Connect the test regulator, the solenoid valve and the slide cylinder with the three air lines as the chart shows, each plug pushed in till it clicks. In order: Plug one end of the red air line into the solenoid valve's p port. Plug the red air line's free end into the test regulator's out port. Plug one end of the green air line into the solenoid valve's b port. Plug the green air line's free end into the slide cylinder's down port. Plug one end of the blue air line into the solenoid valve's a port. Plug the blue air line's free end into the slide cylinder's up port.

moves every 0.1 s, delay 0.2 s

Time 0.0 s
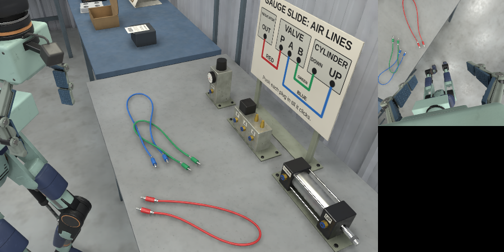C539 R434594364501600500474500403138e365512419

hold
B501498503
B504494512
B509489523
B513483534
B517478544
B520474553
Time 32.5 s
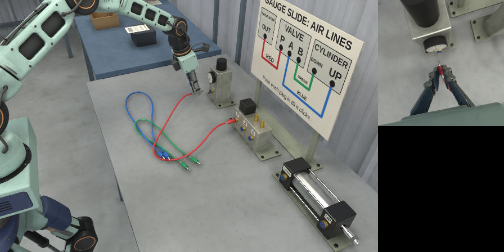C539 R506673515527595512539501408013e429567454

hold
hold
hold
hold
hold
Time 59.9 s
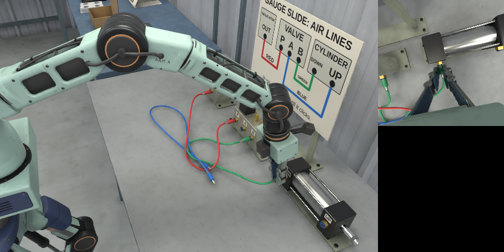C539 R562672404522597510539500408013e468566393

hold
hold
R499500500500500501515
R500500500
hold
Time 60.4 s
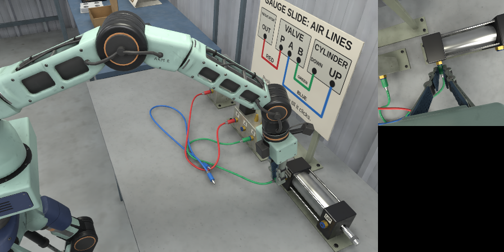C539 R562672404522597510539500408013e468566393

hold
hold
R495491499500501500512
R491481497500504500500
R488477497500510500500
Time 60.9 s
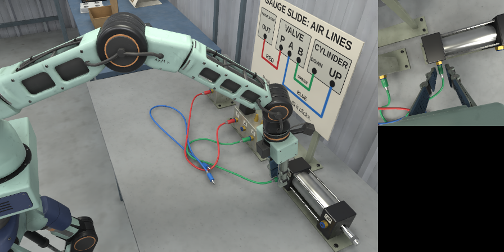C539 R562672404521597510539501408030e467565393

R485482499500515501500
R483486501499517502500
R481488502499518502500
R480491504499518501500
R479494505500518501500
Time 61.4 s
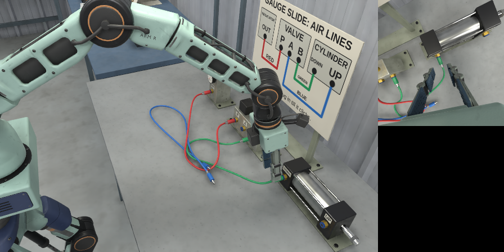C539 R554662404522597504517501401040e460553399

R479496506500518502500
R479497506500517502500e487491521
R479499507500517502500e487493522
R478500508500518501500e487493519
R479501508500518501500
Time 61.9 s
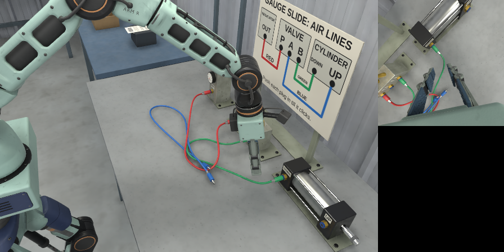C539 R542660407520598498483501402040e452546409

R479500508500518502500
R479501508500517502500
R479502508500517501500
R479502508500518501500
R479503508500518501500
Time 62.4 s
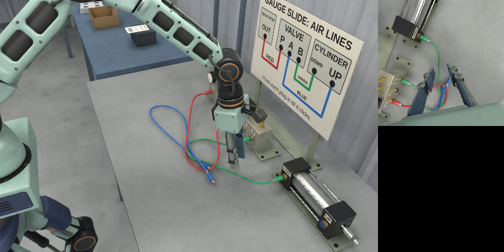C539 R530660411516598492450501413040e445543418

R479506508500517501500
R480508507501517501500
R482511506501518501500
R485514506501517501500
R490517504501516501500
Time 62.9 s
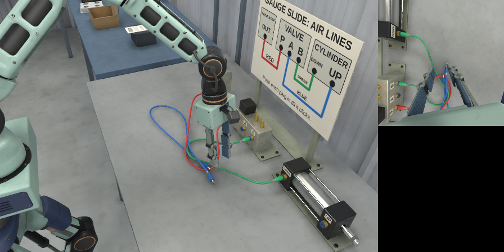C539 R519663415512599489424502435040e440543425

R494518502501515501500
R498515501501512501500
R499510500500508500500
R500505500
hold
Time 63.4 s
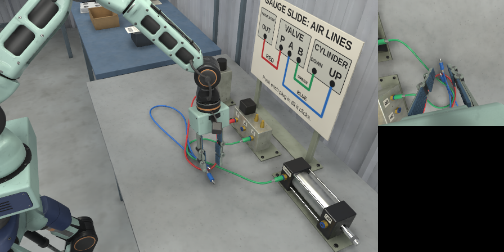C539 R515672417507599488409501458040e442548430

R500500500
hold
R500501500500500500487
R500508500
R500516499
R500520499
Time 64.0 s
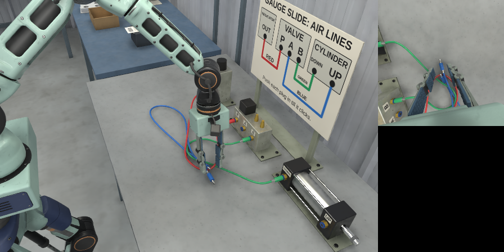C539 R515673417507599487409501460038e442549430

R499520500
R500517500
R500511500
R500505500
hold
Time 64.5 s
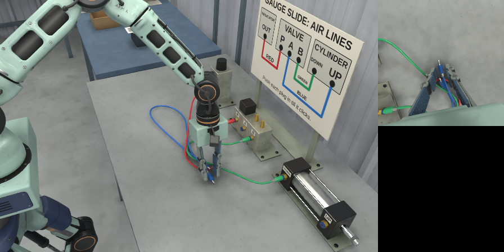C539 R515683417506599487409501460027e446555431

hold
R500500500500500500473
hold
hold
hold
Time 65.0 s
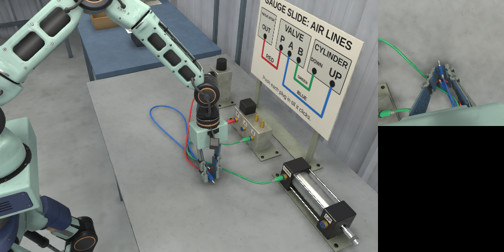C539 R515684417507599487409501460014e446555431

hold
hold
R501491503500497500500
R501481506500494500500
R501477507499489500500
R502480507499485500500
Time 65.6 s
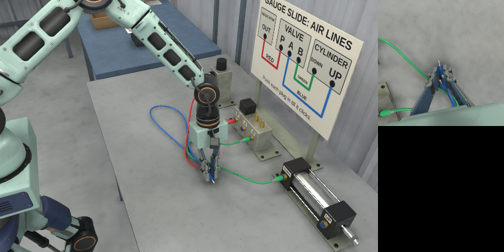C539 R515681418507599488410501457013e444552431

R502481509499483500500
R503481510499482500500
R503482512499482500500
R504484514499482499500
R504486516499482499500
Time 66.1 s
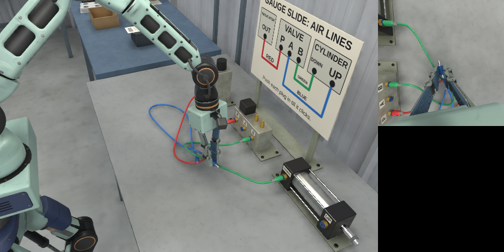C539 R516670422512599488427501432013e440545428

R504488518500482499500
R505491520500482499500
R505493520500482499500
R505495521500482499500
R505497521500482499500
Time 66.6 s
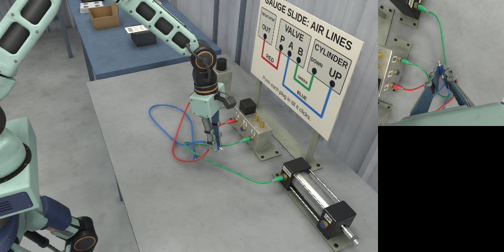C539 R519663432517598492455501411013e437541427

R506499521500482499500
R506501521500482499500
R506502521500482499500
R506504521500482499500
R508505520501482499500
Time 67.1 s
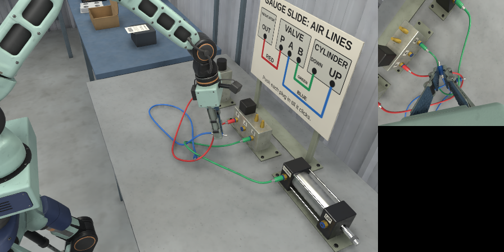C539 R522662444521598498488501401013e439542426

R509507519501482499500
R510509517501482499500
R509512515501482499500
R509513511501484499500
R509513507501487499500
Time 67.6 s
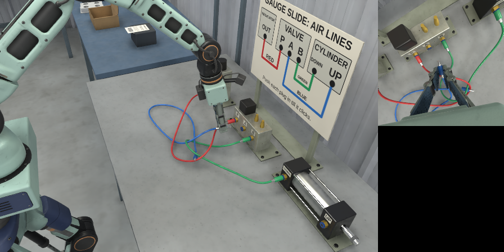C539 R526666454522597506523501403013e446547423

R509513506501492499500
R507512504
R504507502
hold
hold
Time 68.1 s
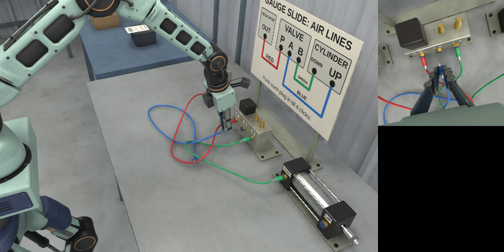C539 R531673458522597511538501408013e451553422

hold
R504500497499499500500
R507500495
R509500498
R509500503
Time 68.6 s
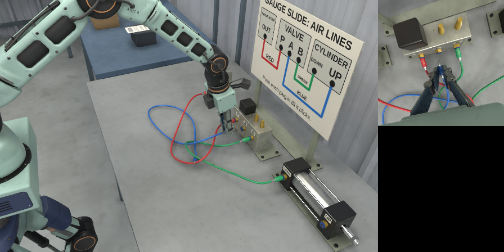C539 R532673457522597510539501408013e452554422

R509501504
R508500503
R507500503
R507500503
R509500504
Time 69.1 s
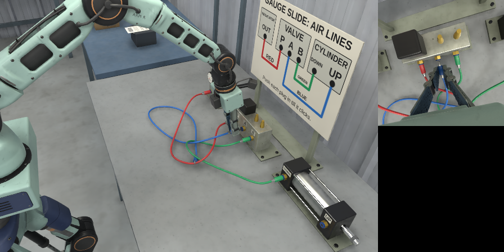C539 R536673458522597510539501408013e454557422

R510500504
R510500504
R511500505501500498500
R512500505
hold
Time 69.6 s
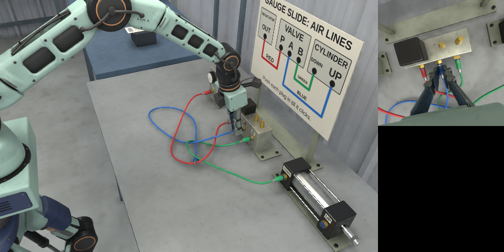C539 R539673459521597510539501408013e455561423

R505500502
R501500501
R498500500
R497500499
R497499499
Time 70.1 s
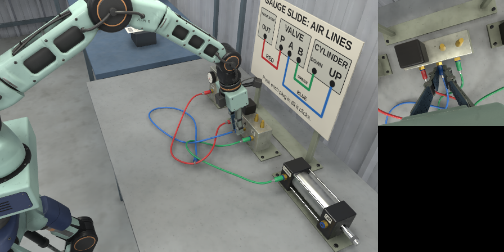C539 R540673459522597510539501408013e455559423

R497499499
hold
hold
R499500499500500501515
R500500500
hold
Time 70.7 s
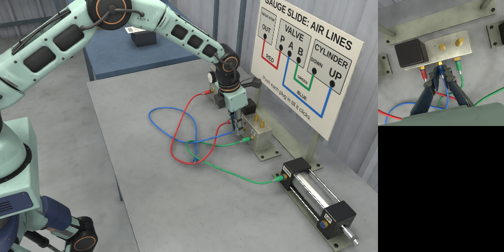C539 R540673459523597511539501408013e455559423

hold
hold
R496491498500502500512
R493482496500505500500
R491481496499510501500
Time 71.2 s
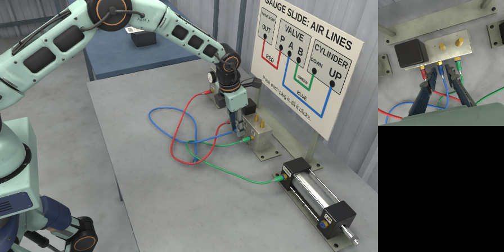C539 R539672459522597510538501407034e454558423

R491486496499516502500
R491489497499518503500
R491489496499519503500
R490490495499519503500
R488492495499519503500
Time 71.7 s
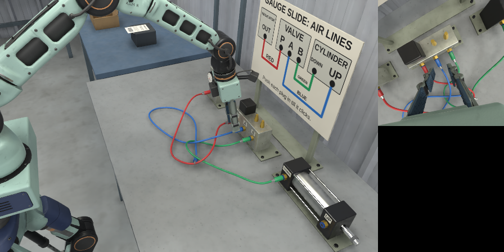C539 R534664457521598503510501401040e448553427

R488494495500518502500
R487495495500518502500
R486496494500519503500
R487497495500519503477
R487497494501519502500
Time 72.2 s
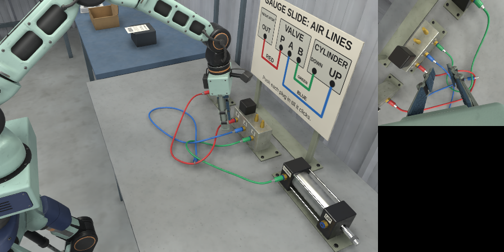C539 R527660454516599497474501403040e443550430

R486498494501518502500
R485499494501518502500
R485501495501519503500e492499507
R487501494501519502500
R486502495501519502500
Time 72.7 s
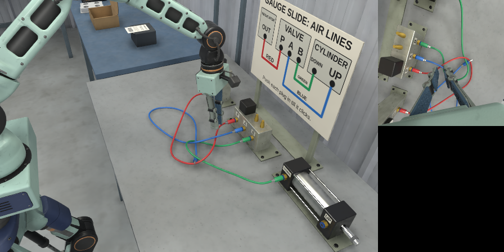C539 R519660450510599494442501419017e439548433

R486502494501518502500
R486502495502518502500
R487503494502519502500
R487504494502519502500
R487506495502518501500
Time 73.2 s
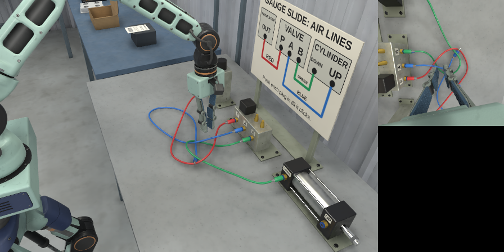C539 R511661447504600495417501445017e435546434

R488507496502518501500
R490509496502519501500
R492511497502519501500
R494512498502517501500
R497511499502515500500
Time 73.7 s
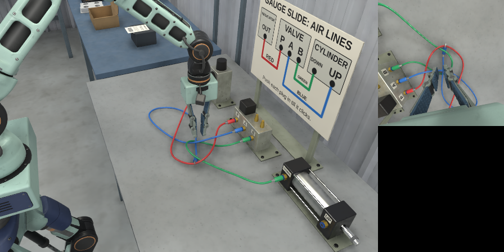C539 R505666445501600498403501478017e434545435

R499509499502512500500
R499507500501509500500
R500504500
R500501500500501500500
hold
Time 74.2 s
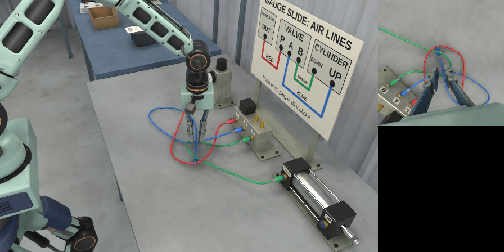C539 R505670445500600501400500498017e435547436

hold
R500506500
R500513500
R500517500
R500519499
R500518499
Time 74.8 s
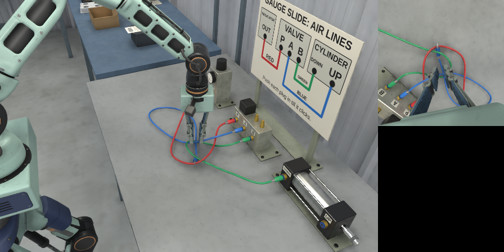C539 R505674445500600501400500498017e437550437

R500516500
R499512500
R500508500
R500504500
hold
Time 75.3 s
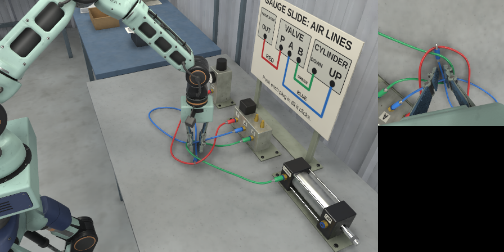C539 R504682445500600501400500498017e439554438

hold
R499500500500500500483
hold
R500500500
hold
